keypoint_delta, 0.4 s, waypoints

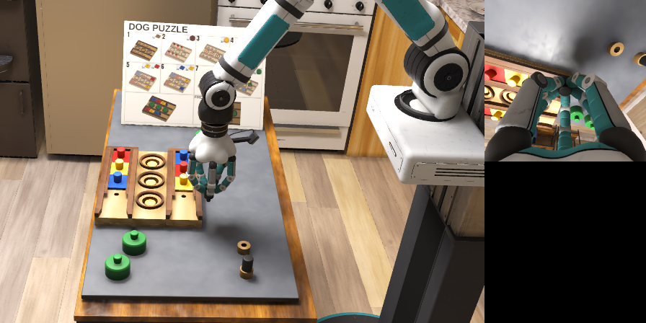R 8 907 1291, 0 100 0, -53 0 -85, 17, tips 0 -16 146, 15 -5 146, 10 13 146, -10 14 146, -16 -5 146. Base. Camera 1033, 5 54 84, 100 -9 0

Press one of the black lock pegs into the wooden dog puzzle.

R446519556497500498502501505t500525483i465510471m478470470r521470470l535511471 B500500500
